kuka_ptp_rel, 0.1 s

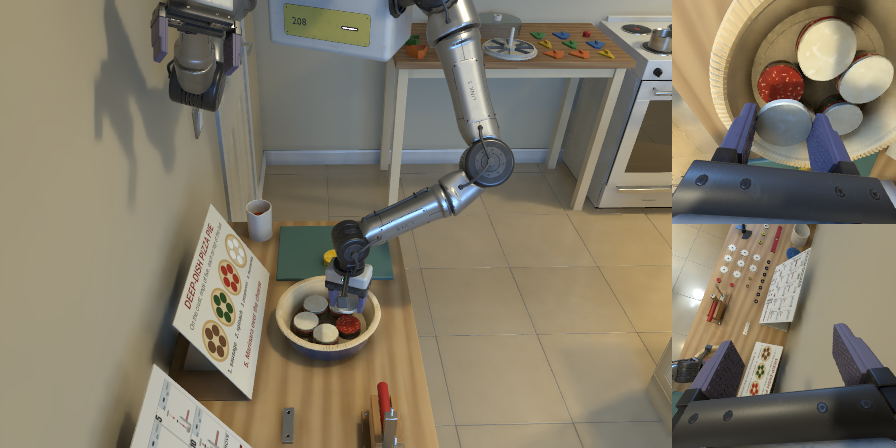R joints 63 -11 -22 95 16 -110 -18, 609 22 727, 64 31 -70, 69 -63 35, 94. L joints 27 33 -73 85 39 -68 59, 382 183 97, 0 0 -100, 7 -100 0, 55. Torso joints 748. Base. Camera 1296 525 1044, -74 -30 -60, -39 92 1

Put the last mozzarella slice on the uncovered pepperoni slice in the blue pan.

R: PTP_REL {A1 0.04, A2 -0.01, A3 0.01, A4 -0.07, A5 0.00, A6 0.05, A7 -0.01}
L: PTP_REL {A1 0.28, A2 -0.22, A3 0.11, A4 -0.92, A5 0.46, A6 0.27, A7 -0.88}
L: GRIP(53.3)
